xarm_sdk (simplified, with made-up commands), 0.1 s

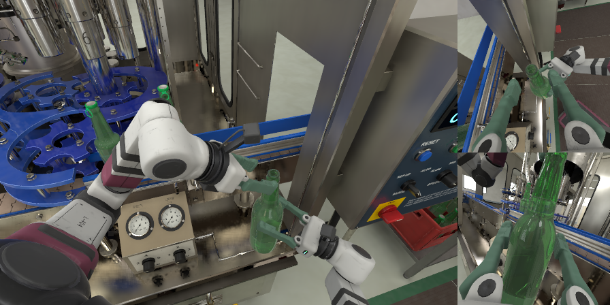R 461 108 1084, 2 98 19, 100 -2 0, 74. L 428 140 1235, 64 -43 -64, -55 -84 1, 52. Head 29 43. Camera 124 41 1591, 64 35 -68, 48 -88 0
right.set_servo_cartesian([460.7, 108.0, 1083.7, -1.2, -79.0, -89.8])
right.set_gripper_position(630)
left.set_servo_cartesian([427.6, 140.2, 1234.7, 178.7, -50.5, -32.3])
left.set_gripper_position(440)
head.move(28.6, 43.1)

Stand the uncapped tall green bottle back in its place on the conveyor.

right.set_servo_cartesian([459.7, 107.2, 1085.7, -0.9, -78.7, -90.1])
right.set_gripper_position(548)
left.set_servo_cartesian([444.4, 126.7, 1217.8, 178.9, -50.5, -32.5])
head.move(28.7, 43.0)
